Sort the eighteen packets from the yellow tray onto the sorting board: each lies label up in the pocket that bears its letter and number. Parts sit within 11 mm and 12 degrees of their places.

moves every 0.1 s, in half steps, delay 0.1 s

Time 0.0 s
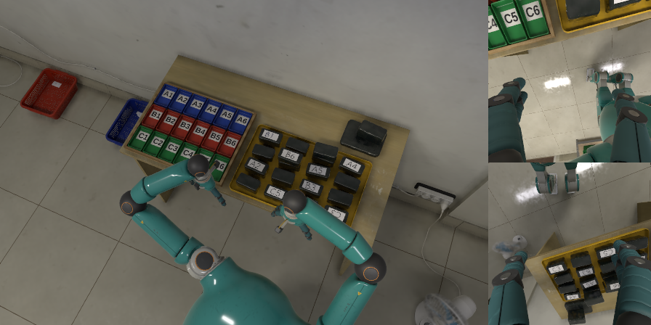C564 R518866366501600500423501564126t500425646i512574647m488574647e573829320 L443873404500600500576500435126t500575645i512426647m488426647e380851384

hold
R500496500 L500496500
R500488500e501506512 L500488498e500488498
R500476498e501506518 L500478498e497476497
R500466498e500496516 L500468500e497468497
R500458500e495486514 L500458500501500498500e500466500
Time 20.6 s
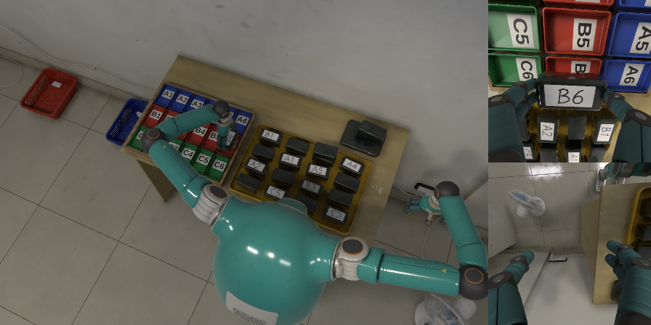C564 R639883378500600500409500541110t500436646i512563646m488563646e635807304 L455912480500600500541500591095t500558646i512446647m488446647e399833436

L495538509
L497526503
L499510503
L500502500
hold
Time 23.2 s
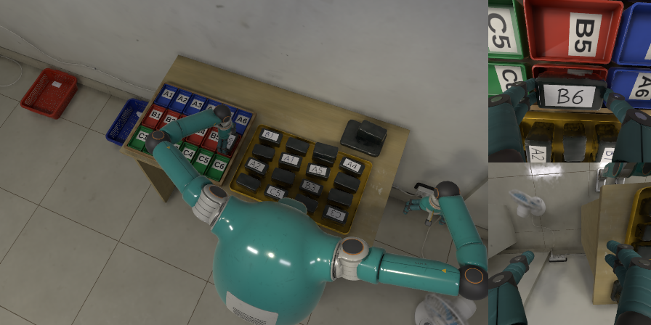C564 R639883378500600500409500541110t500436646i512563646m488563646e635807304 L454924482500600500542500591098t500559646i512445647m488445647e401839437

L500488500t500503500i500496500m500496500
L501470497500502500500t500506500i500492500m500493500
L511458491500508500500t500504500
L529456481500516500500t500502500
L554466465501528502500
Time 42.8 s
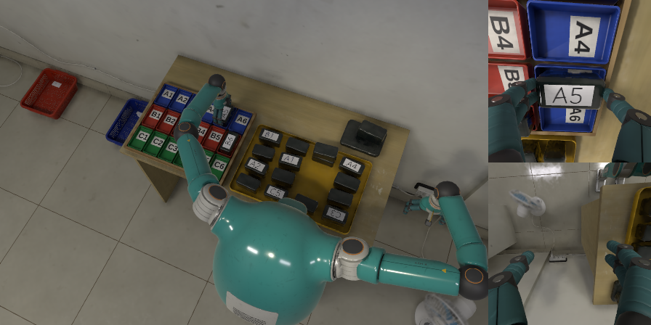C564 R639884378500600500409500541110t500436646i512563646m488563646e635807304 L448922518500600500541500591098t500559646i512444647m488444647e424847450

L502462495500502500500t500507500i500493500m500492500
L512454477500510500500t500505500
L524458456500520500500t500502500
L541474429500532500500
L554492406500542500500
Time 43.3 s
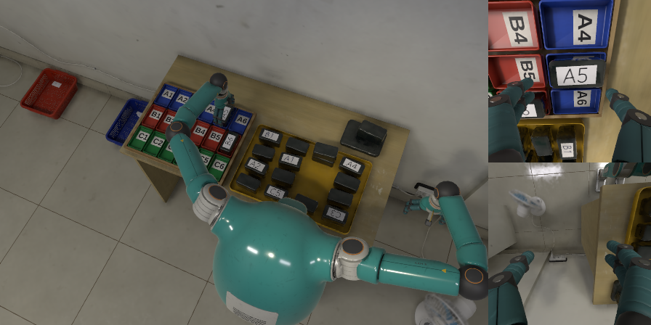C564 R639883378500600500409500541110t500436646i512563646m488563646e635807304 L452912511500600500551500586111t500565646i512438647m488437647e418842448

L562502389500548500500
L568502382497552499500
L568502382497554499500
L570502381498556501500e497496499
L570502381500554500500e510500507
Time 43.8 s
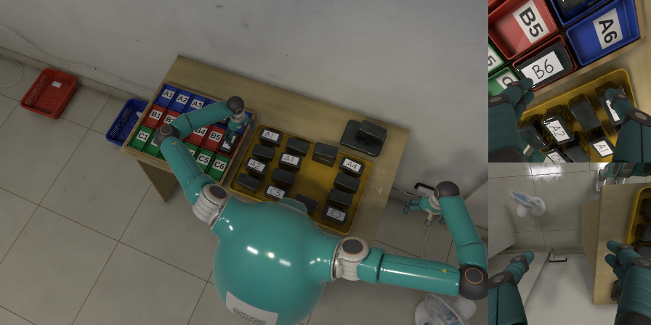C564 R639883378500600500409500541110t500436646i512563646m488563646e635807304 L471912481500600500585500553111t500565646i512437647m488436647e409839443

L571502383499554498500
L569502384497554499500
L569500384498554501500
L567500385500554500500
L567500385500554500500i500499500
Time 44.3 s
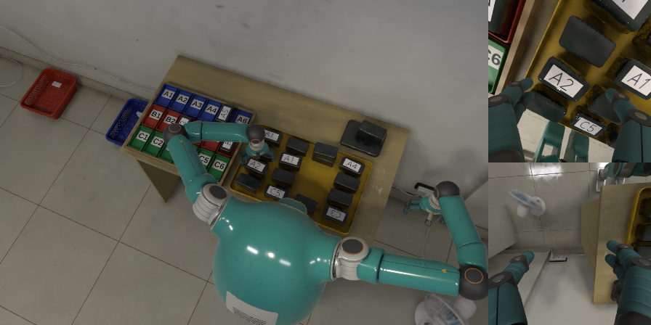C564 R639883378500600500409500541110t500436646i512563646m488563646e635807304 L490913449500600500600500504111t500565646i512437647m488436647e415843447

L565500390500550500500
L559502401498546501500
L545502425498536501500
L530500449500524500500
L515500474499512498500
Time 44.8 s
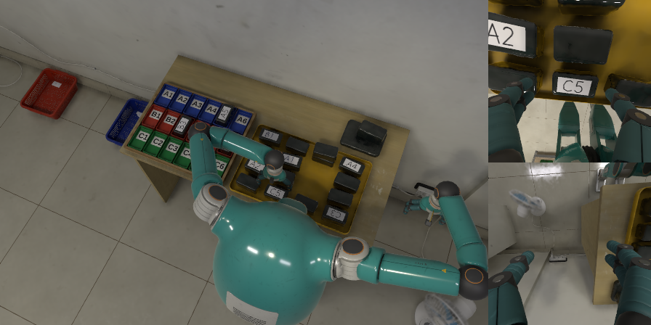C564 R639884378500600500409500541110t500436646i512563646m488563646e635807304 L506913423500600500593501463111t500565646i512436647m488436647e437852452

L505500491499504498500
Le503492501
hold
hold
hold
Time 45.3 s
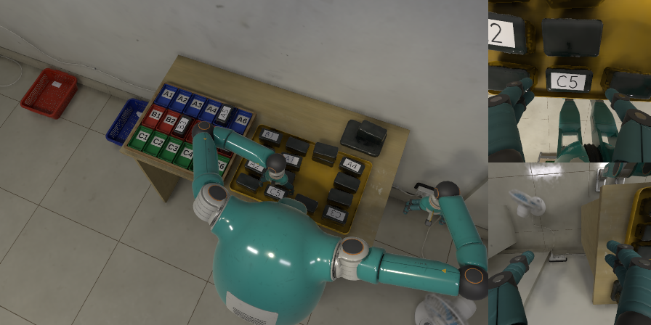C564 R639883378500600500409500541110t500436646i512563646m488563646e635807304 L508913421500600500591500459111t500565646i512436647m488436647e440852453

hold
L500512500
L501528497
L501548497498498501500
L500560500
L500552500
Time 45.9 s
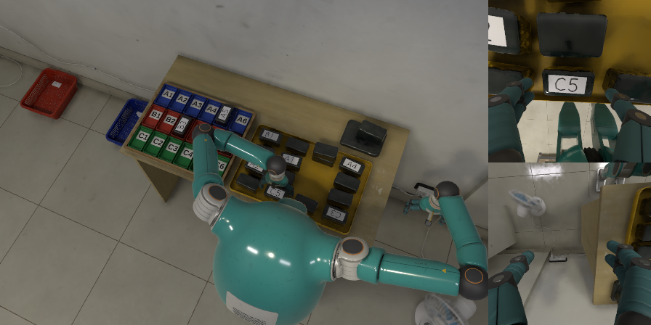C564 R639883378500600500409500541110t500436646i512563646m488563646e635807304 L508919421500600499592500460111t500565646i512436647m488436647e440856452

L500534500
L500516500
hold
L500502500
hold
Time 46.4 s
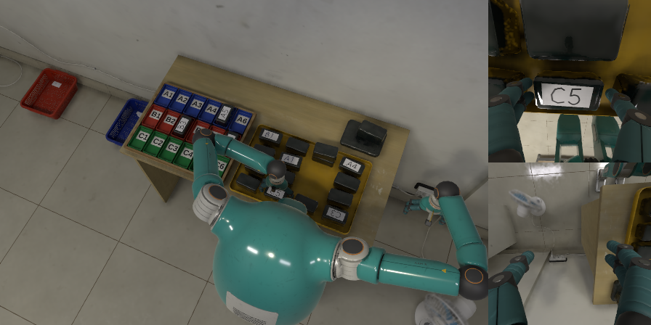C564 R639883378500600500409500541110t500436646i512563646m488563646e635807304 L507927421500600499592500460111t500565646i512436647m488436647e439861450

L500500500
hold
hold
R490502511 L500500500t500491500i500507500m500508500
R476506524 L500502500t500488500i500511500m500512500
R457510546500498500500 Lt500489500i500511500m500512500
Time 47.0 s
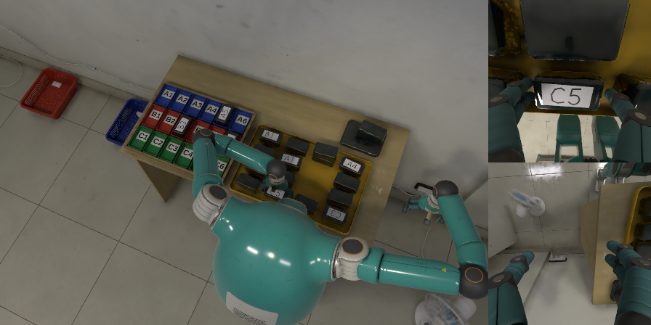C564 R638884379500600500409500541110t500436646i512563646m488563646e636807305 L507927421500600500592500460104t500561646i512440647m488440647e439861450

R440514566 Lt500493500i500511500m500512500
R423516583500496500500 Lt500504500i500501500m500502500
R413518594 Lt500498502i500503501m500504501
R408520598500496500500e509542623 Lt500490502i500506501m500507501
R406520599e495536627 L500496500t500487502i500507501m500508501
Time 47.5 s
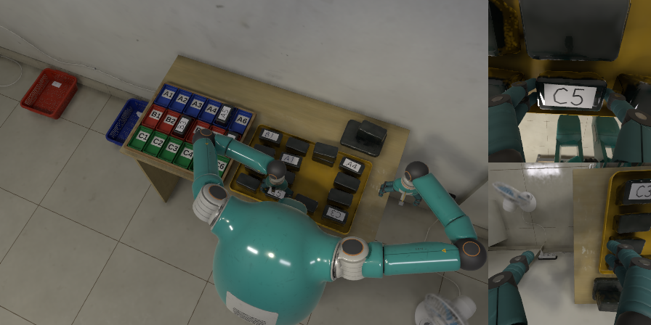C564 R618888400500600500408500538110t500436646i512563646m488563646e641816326 L507928421500600499592500460095t500558646i512446647m488447647e439861450

R408520598501496502500e484536626 L500482500t500485500i500511500m500512500
R408520598e472536624 L498460501
R407522596500496500500e459534624 L486428504500494500500
R408516598502496499500 L473402514500486500500t500486500
R407518596502496499500 L445420524501472502500
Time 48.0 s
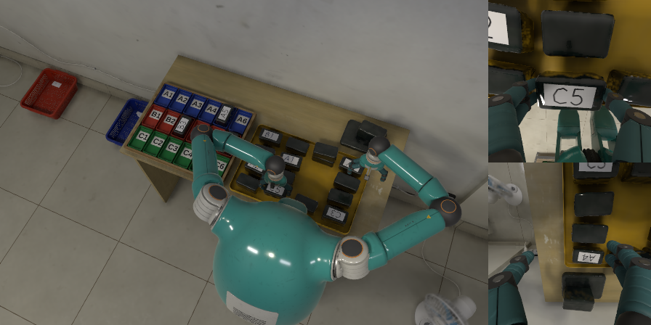C564 R592893427500600499406500535110t500436646i512563646m488563646e635826361 L506915422500600500593500463092t500556646i512447647m488447647e438856452

R407522596 L420450536501458502500
R409520595503496501500 L399478547498446501500
R412518592e412516587 L385498556498438501500
R425516577501496502500e417510570 L380506556500436500500
R443512558 L380506556500436500500
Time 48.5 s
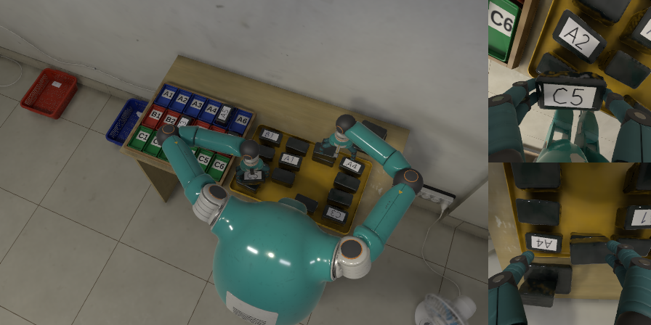C564 R567899452500600499405500532110t500436646i512563646m488563646e614833389 L480906434500600500600500510092t500556646i512447647m488447647e410840444

R467506534 L381504557500436500500
R486504517502500499500 L381504557499436503500
L381504557501436502500
L382506559500436500500
L386506558500438500500
